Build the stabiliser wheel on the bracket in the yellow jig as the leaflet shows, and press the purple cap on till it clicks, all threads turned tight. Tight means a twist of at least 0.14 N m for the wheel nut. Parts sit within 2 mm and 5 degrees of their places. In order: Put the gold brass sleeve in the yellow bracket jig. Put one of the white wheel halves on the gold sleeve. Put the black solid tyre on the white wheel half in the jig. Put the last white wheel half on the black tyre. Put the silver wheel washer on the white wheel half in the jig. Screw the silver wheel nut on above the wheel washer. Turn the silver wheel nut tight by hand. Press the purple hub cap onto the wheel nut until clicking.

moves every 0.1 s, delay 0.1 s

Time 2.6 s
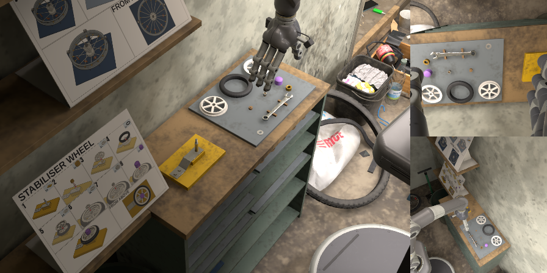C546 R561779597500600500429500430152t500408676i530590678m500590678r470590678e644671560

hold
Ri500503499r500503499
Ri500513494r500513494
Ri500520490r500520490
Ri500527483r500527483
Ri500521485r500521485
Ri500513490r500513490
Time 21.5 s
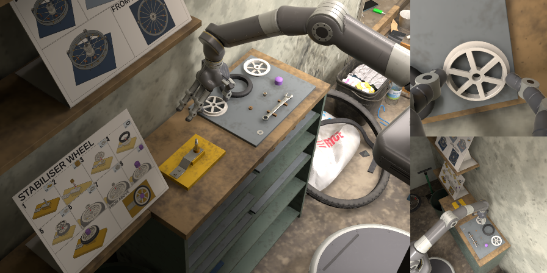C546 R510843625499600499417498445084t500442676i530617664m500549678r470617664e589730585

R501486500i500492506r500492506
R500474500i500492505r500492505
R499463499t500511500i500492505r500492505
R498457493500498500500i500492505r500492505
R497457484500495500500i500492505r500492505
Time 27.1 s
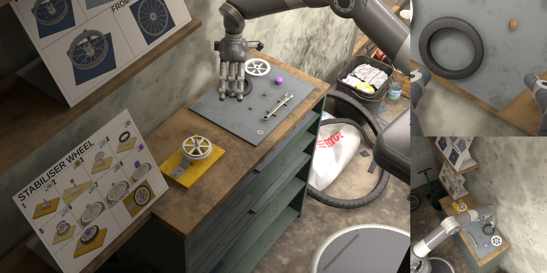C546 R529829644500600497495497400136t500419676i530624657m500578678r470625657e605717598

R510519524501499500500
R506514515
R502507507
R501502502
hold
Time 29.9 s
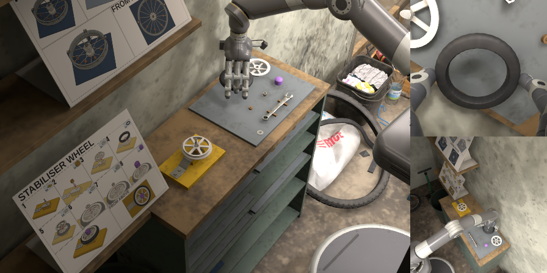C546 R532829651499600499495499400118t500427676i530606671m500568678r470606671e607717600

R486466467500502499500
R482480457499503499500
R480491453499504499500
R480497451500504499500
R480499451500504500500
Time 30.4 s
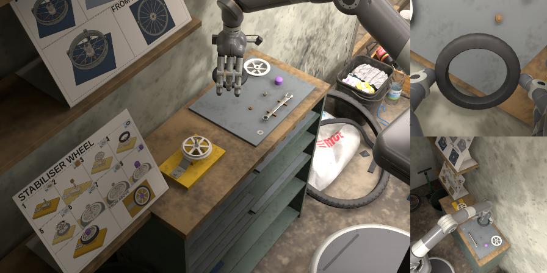C546 R523816630500600498489498401118t500427676i530599675m500568678r470599675e604709588

R480500450500504500500e488495475
R480499451500504500500e487497474
R479500450499504500500
R480500451499504500500
R480500451500504500500
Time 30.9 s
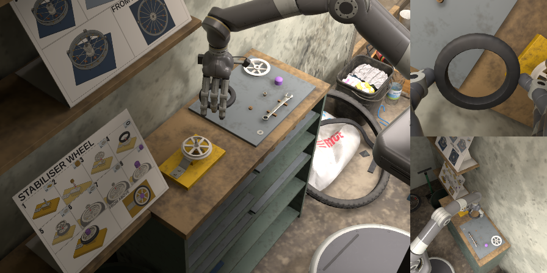C546 R511816602500600498481498402118t500427676i530599675m500568678r470599675e597708575

R480500451500504500500
R480500450500504501500
R480501453500503501500
R482504456500502500500
R485507464499502500500
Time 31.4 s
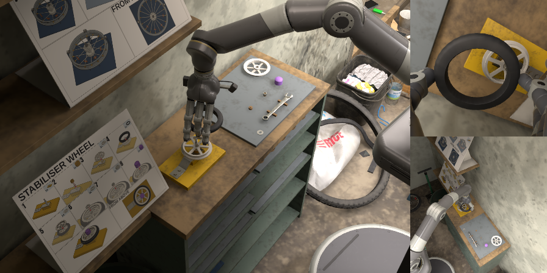C546 R500817576500600499474499403118t500427676i530599675m500568678r470599675e590711563

R490508475
R495505487
R498502495
hold
hold
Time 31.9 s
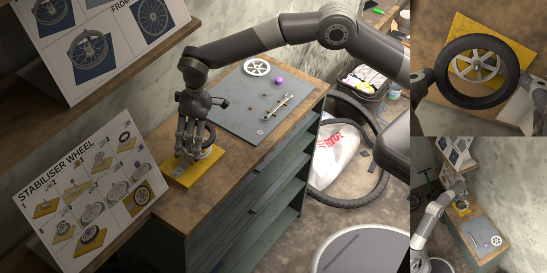C546 R496820566500600498473498404118t500427676i530599675m500568678r470599675e588714560

hold
hold
R501509500
R501519501
R500524501
R500522501
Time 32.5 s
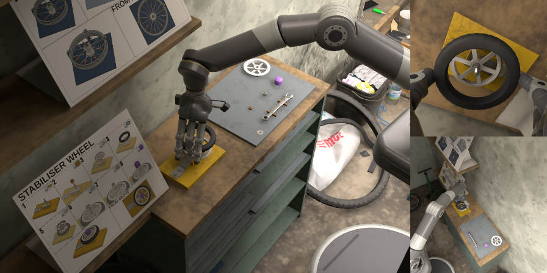C546 R496825566500600498473498404118t500427676i530599675m500568678r470599675e586717561

R500517500
R501513500
R500507500
hold
hold
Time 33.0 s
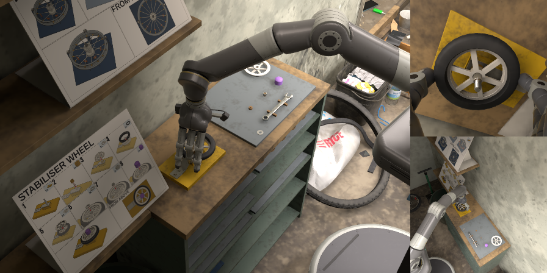C546 R496833566500600498473498404118t500427676i530599675m500568678r470599675e585720561

R501499500501500500500t500511502m500484501
R501498500t500504501m500495501
R500492500t500499500m500501500
R500485500t500498500m500502500
R500478500t500497500m500503500
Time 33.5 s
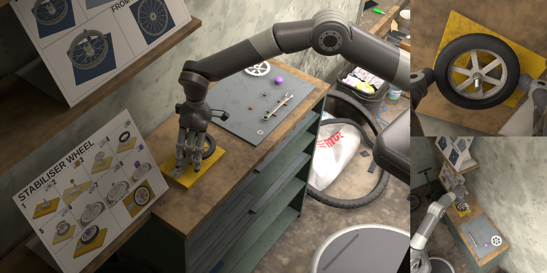C546 R496832566500600499473499404121t500426676i530599675m500569678r470599675e585719561

R501476500t500494500i500506497m500508500r500506497
R501480500i500514491m500509500r500514491
R500486500t500497500i500514491r500514491
R500493500i500512491r500513491
Rt500499500i500513490r500513490
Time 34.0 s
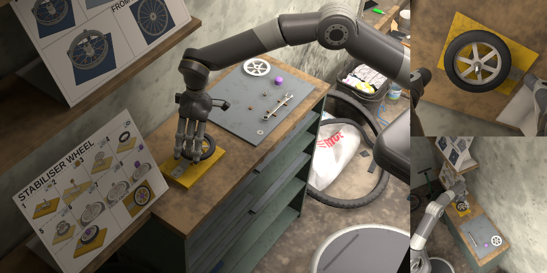C546 R496820566499600499473499404136t500419676i530612667m500579678r470612667e588714560

Ri500510492r500510492
hold
R501500502t500503500i500502498m500497500r500503497
R505499510t500511500m500489500
R510496521t500512500m500489500
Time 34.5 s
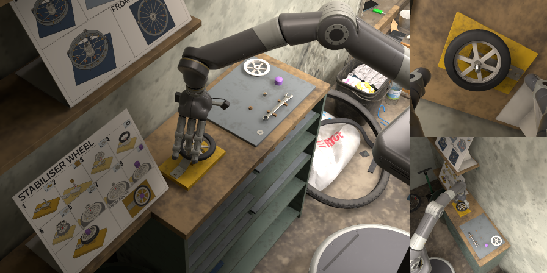C546 R496820567500600499473499404133t500420676i530622659m500577678r470624658e588713561

R517494533m500489500
R521494542t500506500m500489500
R524495547500501500500t500505500m500489500
R525498549500502500500t500506500m500489500
R525502549500503500500t500508500m500489500
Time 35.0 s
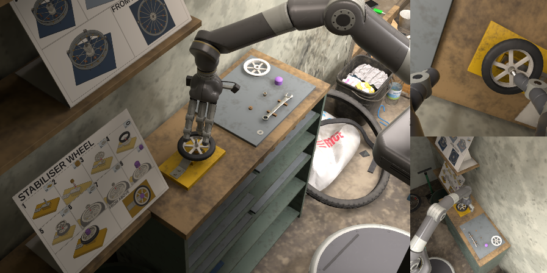C546 R507818587499600499472499404103t500433676i530622660m500559678r470624657e596706571

R525505549500504499500t500509499m500488498
R525507549500504499500t500509500m500488493e509499518
R524508549500504500500t500509500m500488487
R524507548501504500500t500509500m500488485
R525507549501504499500t500509499m500489489
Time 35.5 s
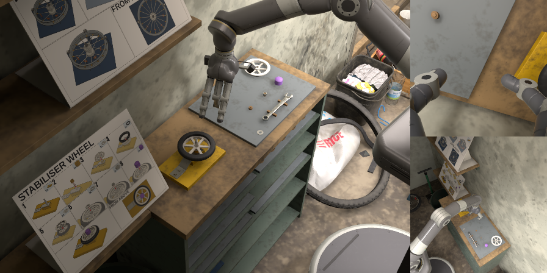C546 R519821612499600498466498406074t500443676i530622660m500541671r470624657e601706580

R525508549500504500500t500511492m500490495
R524508549500504500500t500512487m500491498
R524507549501504500500t500512484
R524507548501504500500t500511489
R525508548501504500500t500508494
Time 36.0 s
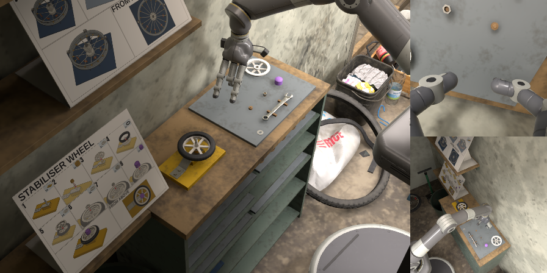C546 R534825641500600499458499409039t500463662i530622660m500525660r470624657e608710595

R525509549500504500500t500506498
R525511548500504500500t500505500
R524514547501504500500t500505501
R521519542501503500500t500505500m500498499r500499501
R517523536t500505499i500499500m500495498r500495505
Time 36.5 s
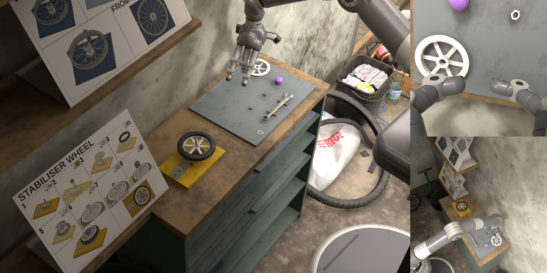C546 R548832668500600500452500413029t500472658i530622660m500524660r470624657e613720608

R513521526t500500499i500503497m500499500r500501500
R508515516501501500500t500500501i500505496m500502501
R503507507t500499501i500503497r500502498
Ri500504496
Rr500502498
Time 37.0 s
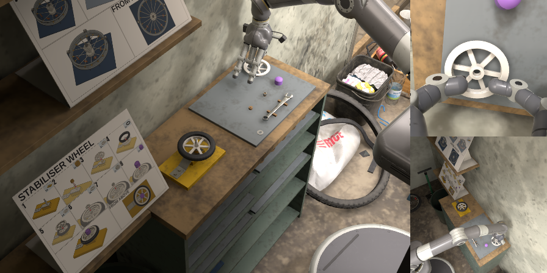C546 R553840678500600500450500413027t500474658i530622659m500524660r470623658e613727613

hold
R500501500
R500507500
R500513500
R500514500
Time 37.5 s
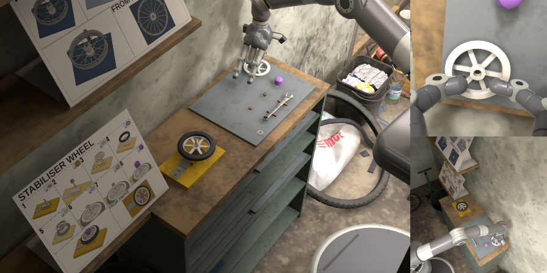C546 R553842678500600500450500413027t500474658i530625657m500524660r470623659e613729613

R500512500
hold
R500501501
hold
hold
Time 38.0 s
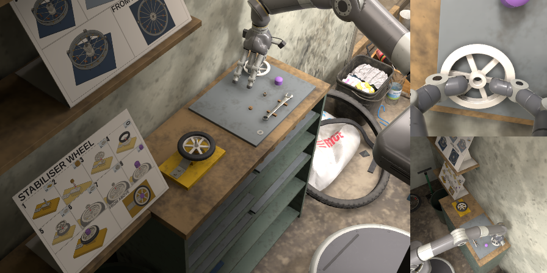C546 R553846678500600500450500413027t500474658i530625657m500524660r470623659e613731614

Rt500505500m500496500r500502498
Rm500495500
Rt500505500
Rt500504500m500495500
Rm500495500
Rt500503499m500495500
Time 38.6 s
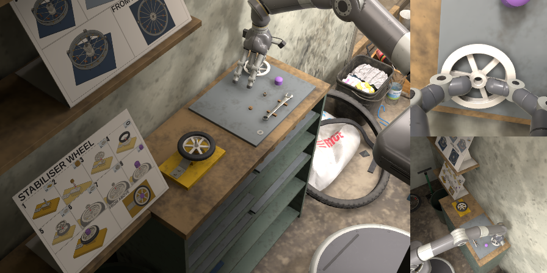C546 R553846678500600500450500413016t500479659i530625657m500518660r470622660e613731614

Rt500500498i500499501m500497498r500502498
Rt500503497i500494505m500494496r500499501
R500499500t500505496i500493506m500491494r500495504
R500490500i500492506m500491495r500492506
R500478499t500507497i500492506m500490495r500491507
R499464498i500492506r500492506
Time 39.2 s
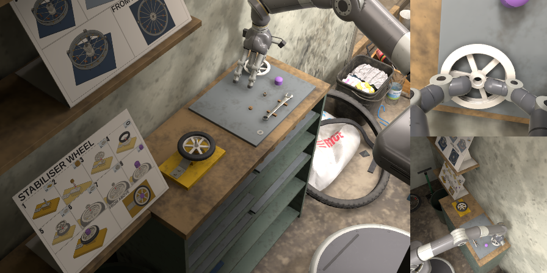C546 R553843678500600500450500413016t500478658i530617663m500518660r470615665e613728613

R498456495i500492505r500492505
R493455486i500492505r500497502
R488460476499499500500i500492505r500498501
R482472464i500492505r500496502
R478484457500499499500i500492504r500496502
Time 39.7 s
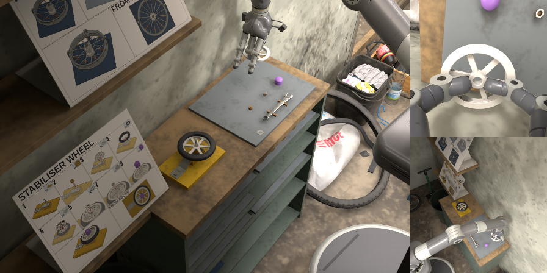C546 R549821670499600500451500413016t500479658i530604671m500518660r470607671e615713605

R477494454500499499500i500493504r500496502e488484475
R477498453i500494503r500495502
R477500453499499500500
R476500453r500495502
R476500453500498500500r500495502
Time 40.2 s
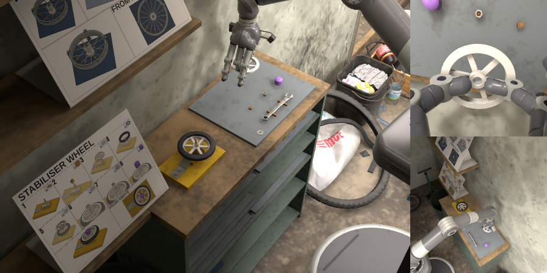C546 R536819645500600500452500412016t500479658i530595676m500518660r470599674e609706592

R476500452
R477499452
R477500453499499500500
R477500454
R477500454500499500500
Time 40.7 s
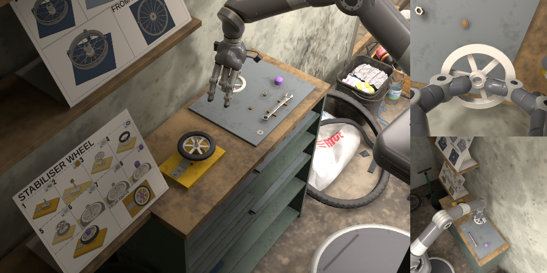C546 R523819618500600500454500411016t500479658i530595676m500518660r470595676e602705581

R476500453500498500500
R476500453
R477500453
R477499452500499500500
R476499452
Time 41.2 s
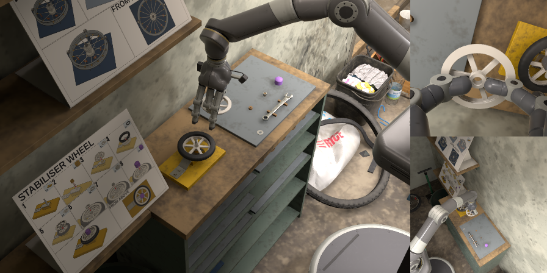C546 R510819593500600500456500410016t500479658i530595676m500518660r470595676e595707570

R477501454500499501500
R479505457
R481506461500499500500
R485507471
R490507482
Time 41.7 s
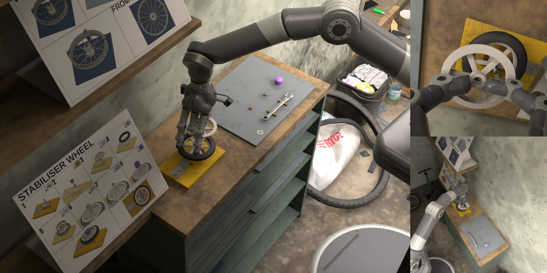C546 R498821569500600500458500409016t500479658i530595676m500518660r470595676e588714559

R496504492
hold
hold
hold
R500505501500499501500
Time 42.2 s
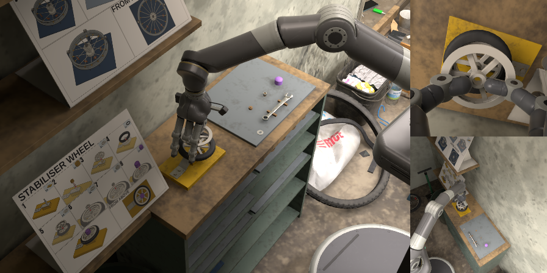C546 R496822566500600500458500409016t500479658i530595676m500518660r470595676e587715558

R500511501500498500500
R501516501e496508498
R500518501
R500517500
R500515500
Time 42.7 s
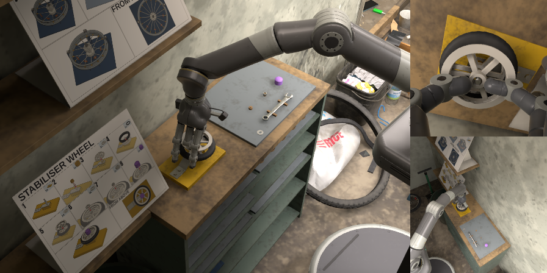C546 R496830566500600500459500409016t500479658i530595676m500518660r470595676e585719558

R500509500
hold
hold
hold
Rt500506497m500492496
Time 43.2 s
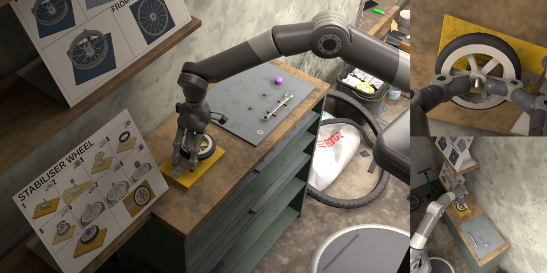C546 R496833566500600500459500409016t500479658i530595676m500518660r470595676e584720558

R500497500t500502499m500496499
R501488500t500499500m500501500
R502478501500501500500t500498500m500502500
R509473505500505500500t500496500m500504500
R518475509500510500500i500510495m500504500r500510495
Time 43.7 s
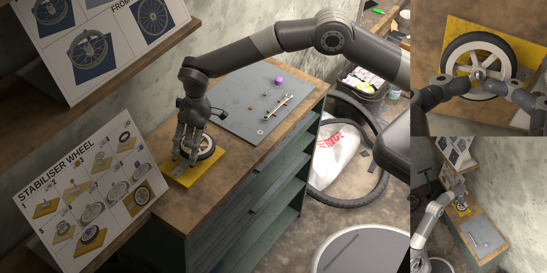C546 R497825567500600500456500410019t500477658i530595676m500519660r470595676e587715558

R526488514500514500500i500517491r500517491
R532501517500517500500i500519489r500517490
R535507517499519499500i500515490m500501500r500516489
R535507517499519499500i500510492r500513490
R535507518500519500500i500507494r500510493
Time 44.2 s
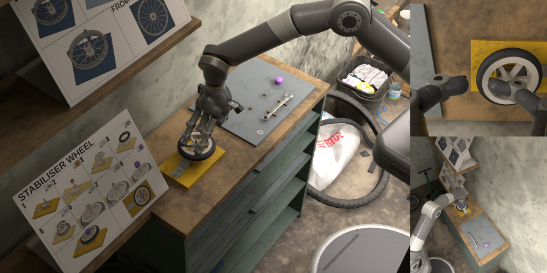C546 R514824575500600500430500429025t500475658i530618663m500522660r470618662e597702561

R535507517500518500500t500501500i500506494r500506495
R535507517500518499500i500505496
R535508518500519499500
R536510519500519500500r500501499
R537513519500517500500
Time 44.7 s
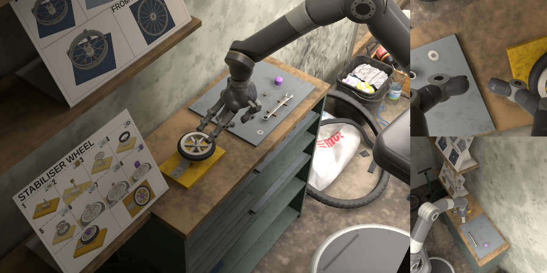C546 R534829585499600500409499458024t500476658i530625657m500523660r470624657e605694563

R537519519500513499500
R534524518500510499500e501500506
R525522513
R516516508500502500500
R508509503
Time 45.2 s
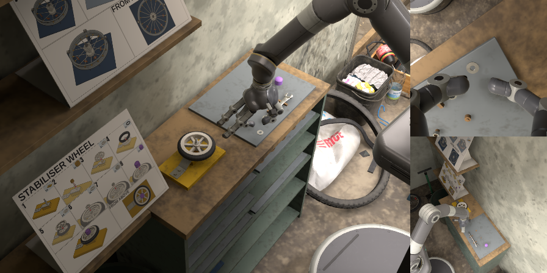C546 R550839593500600500404500474024t500476658i530624658m500523660r470624657e606693567

hold
hold
hold
R500509500
R500518500
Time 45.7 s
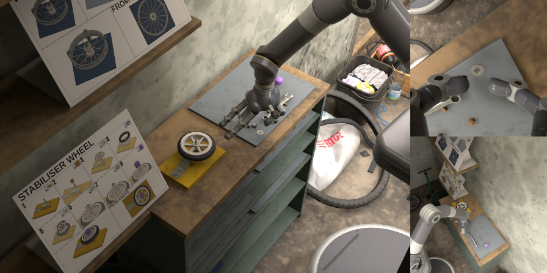C546 R550841593500600500404500474024t500476658i530624658m500523660r470624657e605694567

R500521500
R500517500
R501509500
hold
hold
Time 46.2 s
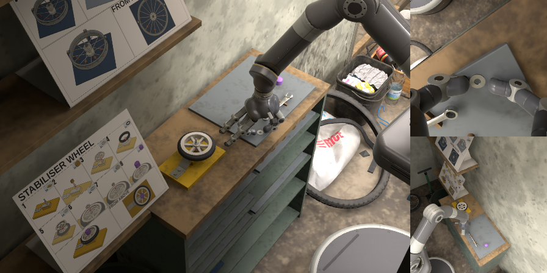C546 R550848593500600500404500474023t500476658i530624658m500522660r470624657e602699569

Rt500504500m500496500
Rm500495500
Rt500504500
Rt500503500m500495500
Rt500503500m500495500
Rt500499500m500499500
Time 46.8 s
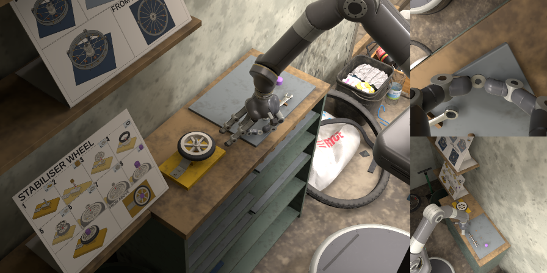C546 R550848593500600500404500474014t500479658i530624658m500517660r470624657e602698569

Rt500500499i500499501m500497498r500498502
Rt500502498i500495504m500496497r500494505
R500499500i500492507m500496498r500493506
R500491500t500503499i500492506m500495498r500492506
R500480500i500492506r500492506
R500468500i500493505r500492506
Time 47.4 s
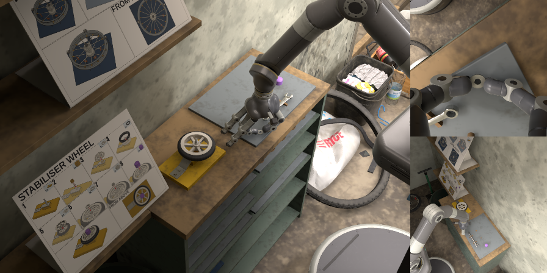C546 R550846593500600500404500474015t500479658i530615665m500517660r470616664e604696568

R498460498i500492505r500492505
R490457495r500492505
R481459490500499499500i500495503r500492505
R470469485i500495503r500493504
R461481481
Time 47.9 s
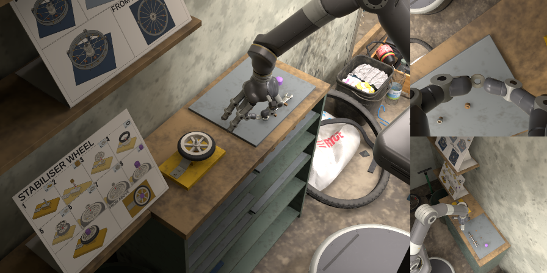C546 R546826591500600500404500473014t500479658i530606671m500517660r470605671e611688563

R457491479500499500500
R456498478500498500500
R456500478i500498501
R456500478500499500500
R456501478
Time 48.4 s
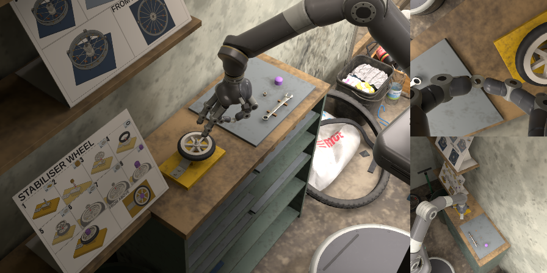C546 R520821579501600500404501471014t500479658i530602673m500517660r470601673e598699557

R457502478500499501500
R460504479
R465506482500499501500e479528489
R474508488
R483507492
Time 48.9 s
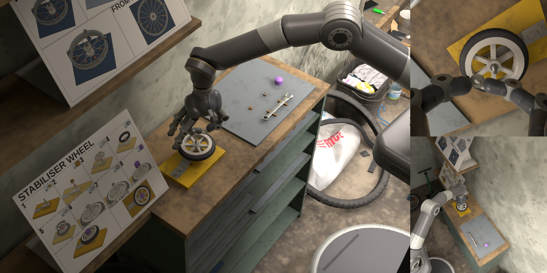C546 R499823568501600500405501469014t500479658i530601673m500517660r470601673e586714552

R493503497
hold
R500500500
R500500500
R500501500
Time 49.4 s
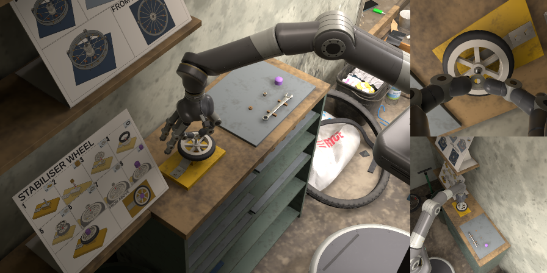C546 R496825566500600500405500469014t500479658i530601673m500517660r470601673e585716552

R500503500
R500507500
R500508500
R500507500
R500507500
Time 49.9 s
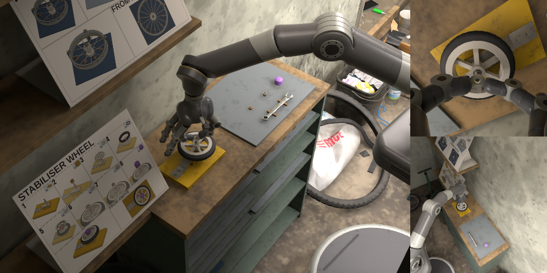C546 R496827566500600500405500469014t500479658i530601673m500517660r470601673e584717552

R500508500
R500509500
R501508500
R500505500
hold
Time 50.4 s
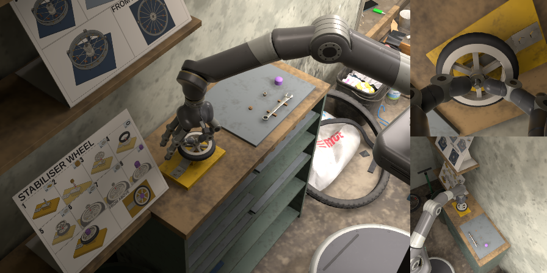C546 R496832566500600500405500469014t500479658i530601673m500516660r470601673e583720552

hold
hold
R501499500t500502499m500498499
R500497500t500500499m500499500
R500488500t500499500m500501500
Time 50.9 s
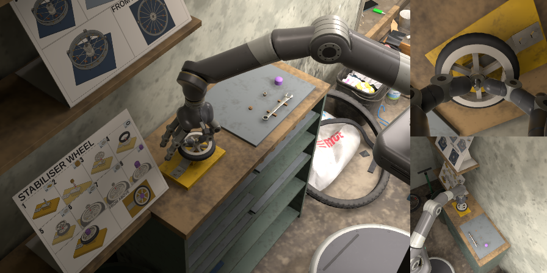C546 R496832566500600500405500469014t500479658i530601673m500516660r470601673e583719552

R501479502
R508475509
R517477519500499500500t500501500i500510494m500501500r500511494
R525488531i500516490m500501500r500516490
R531500538i500516489r500516489
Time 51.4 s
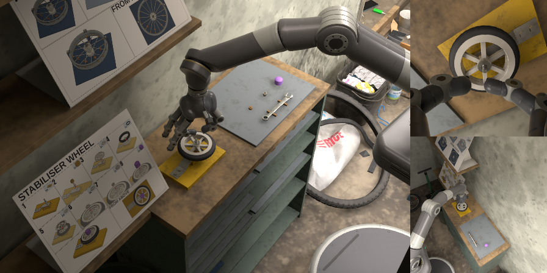C546 R500821572499600500405499468016t500479658i530607670m500518660r470607670e590709556

R533506540i500512491r500513490
R533506540500499499500i500508493r500509493
R533505540i500505495r500506495
R533505540i500502498
R533506540500499500500i500503497
